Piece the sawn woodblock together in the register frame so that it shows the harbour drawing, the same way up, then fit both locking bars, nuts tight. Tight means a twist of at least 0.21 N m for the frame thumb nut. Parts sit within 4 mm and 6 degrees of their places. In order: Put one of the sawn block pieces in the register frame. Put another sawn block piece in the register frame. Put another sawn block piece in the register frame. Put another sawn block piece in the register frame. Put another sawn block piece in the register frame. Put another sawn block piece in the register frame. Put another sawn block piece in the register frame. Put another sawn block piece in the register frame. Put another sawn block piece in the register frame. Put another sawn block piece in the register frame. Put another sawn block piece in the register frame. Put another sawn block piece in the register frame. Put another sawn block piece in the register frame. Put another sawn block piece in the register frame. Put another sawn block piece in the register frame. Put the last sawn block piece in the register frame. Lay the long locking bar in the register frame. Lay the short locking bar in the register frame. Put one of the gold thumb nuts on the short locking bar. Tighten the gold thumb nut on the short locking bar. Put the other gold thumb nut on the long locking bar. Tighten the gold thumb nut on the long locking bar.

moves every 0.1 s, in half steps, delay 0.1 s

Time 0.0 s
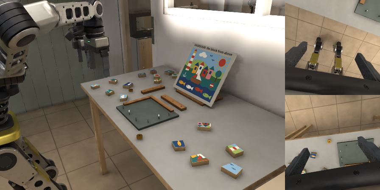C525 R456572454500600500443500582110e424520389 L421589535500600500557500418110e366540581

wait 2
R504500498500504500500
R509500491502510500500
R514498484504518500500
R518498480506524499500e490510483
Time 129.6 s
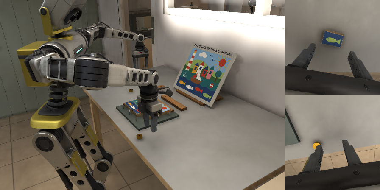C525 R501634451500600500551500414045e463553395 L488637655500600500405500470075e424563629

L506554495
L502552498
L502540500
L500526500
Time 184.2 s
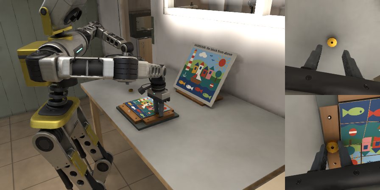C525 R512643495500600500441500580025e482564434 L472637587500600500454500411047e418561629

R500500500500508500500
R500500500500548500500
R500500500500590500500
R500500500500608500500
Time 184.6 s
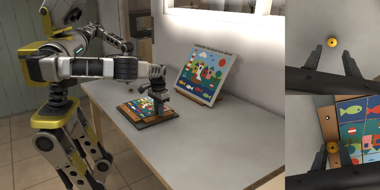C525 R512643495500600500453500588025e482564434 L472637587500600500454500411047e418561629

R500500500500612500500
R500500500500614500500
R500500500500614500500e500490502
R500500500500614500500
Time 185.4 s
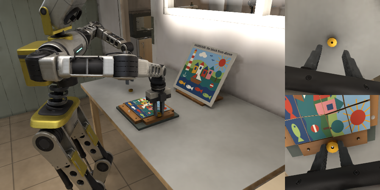C525 R512643495500600500592500539025e482562434 L472637587500600500454500411047e418561629

R500500500500614500500
R500500500500614500500e503492506
R500500500500614500500 Le498502500
R500500500500614500500
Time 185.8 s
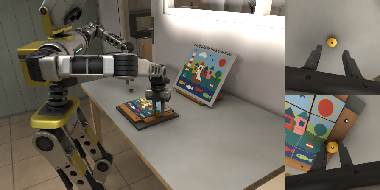C525 R512643495500600500590500457025e482561435 L472637587500600500454500411047e418560629

R500500500500614500500e501490506
R500500500500614500500
R500500500500614500500
R500500500500614500500
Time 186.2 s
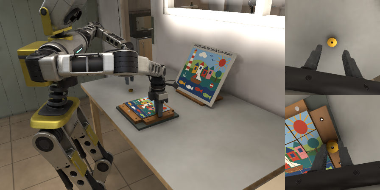C525 R512643495500600500528500404025e482559436 L472637587500600500454500411047e417561629

R500500500500614500500
R500500500500614500500
R500500500500614500500
R500500500500614500500
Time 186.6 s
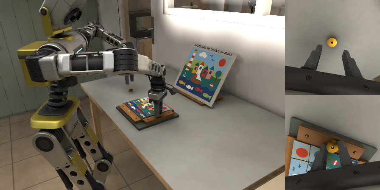C525 R512643495500600500447500415025e482558436 L472637587500600500454500411047e417561629

R500500500500614500500e501488510
R500500500500614500500
R500500500500606500500
R500500500500568500500
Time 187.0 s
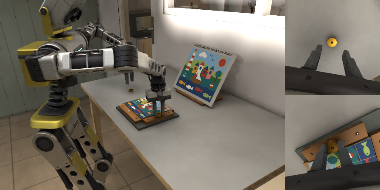C525 R512643495500600500401500484025e482556438 L472637587500600500454500411047e418561629

hold
R500500500500504500500
hold
R500500500500500500510 L500504500
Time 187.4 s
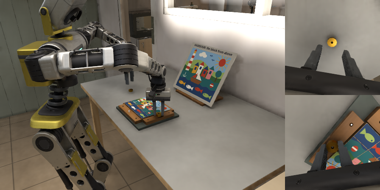C525 R512643495500600500401500514025e482555438 L472637587500600500454500411047e418561629

L502522500
R500500500500492500500 L502540502500502500500
R500500500500452500500 L502552502
R500500500500410500500 L502552502
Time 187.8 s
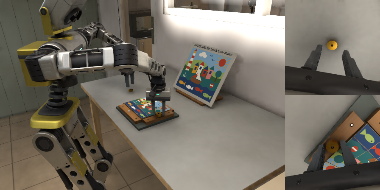C525 R512643495500600500400500508035e482555438 L472643587500600500453500412047e419562629

R500500500500388500500 L500538500
R500500500500384500500 L500524500
R500500500500384500500 L500512500
R500500500500386500500 L500506500500500500474
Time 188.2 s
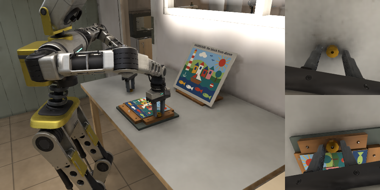C525 R511643495500600500426500433035e482558437 L472651587500600500453500412047e423564629

R500500500500386500500
R500500500500384500500e500504498 L500500500
R500500500500384500500
R500500500500384500500 L500500500500502500492
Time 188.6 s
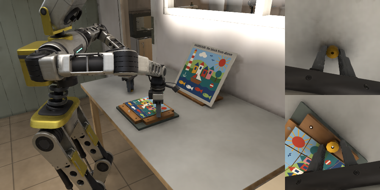C525 R512643495500600500502500400035e482559436 L472651587500600500453500412027e423564629

R500502500500384500500
R500500500500384500500
R500500500500384500500
R500500500500384500500
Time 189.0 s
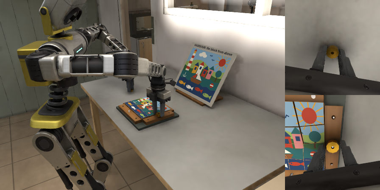C525 R512643495500600500577500436035e482561435 L472651587500600500453500412027e423564629

R500500500500386500500
R500500500500386500500e500500498
R500500500500384500500
R500500500500384500500
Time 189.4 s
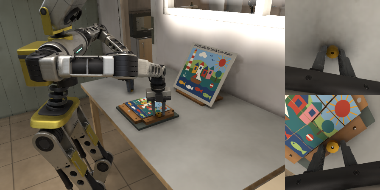C525 R512643495500600500599500516035e482562435 L472651587500600500453500412027e423564629

R500500500500384502500
R500500500500384500500
R500500500500384500500
R500500500500392500500
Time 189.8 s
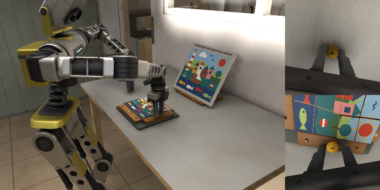C525 R512643495500600500552500586035e482563434 L472651587500600500453500412027e423564629

R500500500500432500500
R500500500500476500480
hold
hold
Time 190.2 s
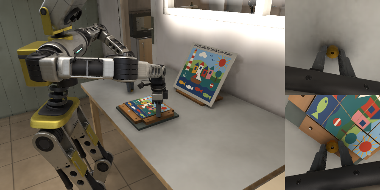C525 R511643495500600500513500599025e482564434 L472651587500600500453500412027e423564629

hold
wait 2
R500500500500508500500
R500500500500548500500e500490502
R500502500500592500500
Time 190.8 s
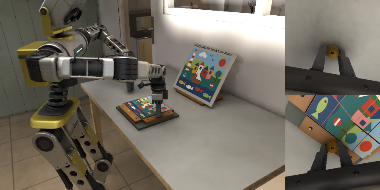C525 R511643495500600500516500599025e482564434 L472651587500600500453500412027e423564629

R500502500500614500500
R500500500500618500500
R500500500500618500500
R500502500500616500500
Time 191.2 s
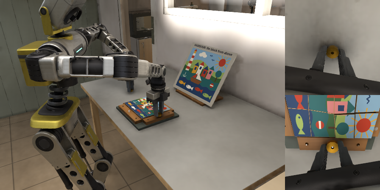C525 R511643495500600500580500561025e482563434 L472651587500600500453500412027e423564629

R500502500500616500500
R500502500500618500500e502492504
R500502500500618500500
R500500500500618500500
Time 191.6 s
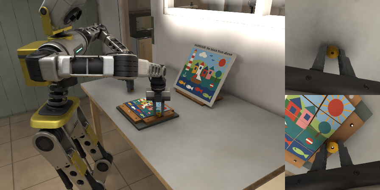C525 R512643495500600500598500478025e482562435 L472651587500600500453500412027e423564629

R500500500500618500500
R500500500500618500500
R500502500500618500500e501490506
R498502500500618500500
